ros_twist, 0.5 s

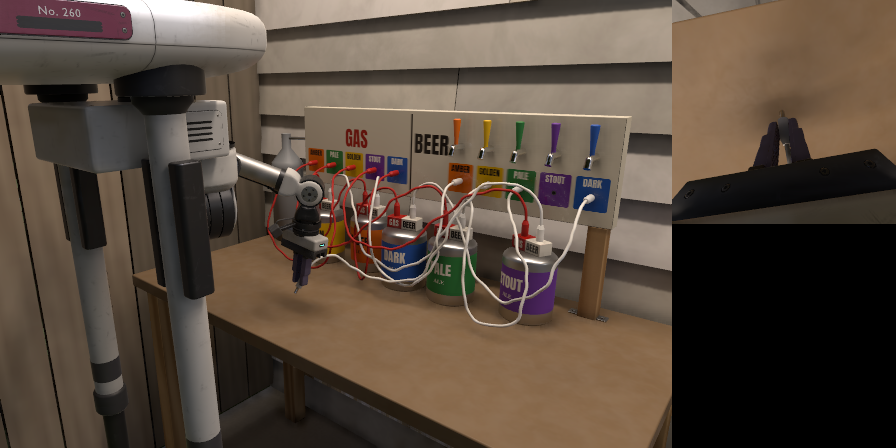R 592 137 74, -7 13 -99, -1 99 13, 14. Base. Camera -215 -724 539, 71 65 -27, 67 -74 -1

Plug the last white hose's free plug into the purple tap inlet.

twist: {linear: {x: 0.041, y: -0.159, z: 0.105}, angular: {x: 0.12, y: -0.44, z: 1.24}}
gripper: {position: 0.000}
cmd_vel: {linear: {x: 0.000, y: 0.000}, angular: {z: 0.000}}
